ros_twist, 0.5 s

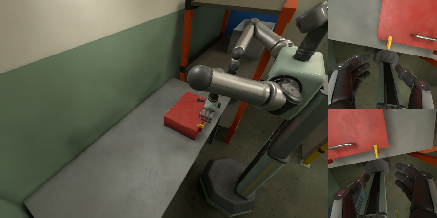R 351 -169 278, 1 0 -100, -12 -99 0, 60, tips 0 -39 145, 23 38 146, 0 38 146, -23 38 146. L 353 155 278, 0 0 -100, 11 -99 -1, 59, tips 0 39 145, 23 -37 147, 0 -38 147, -23 -38 146. Base. Camera 187 904 1016, 42 -60 -69, -82 -57 -1

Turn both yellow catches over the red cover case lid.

finished: true
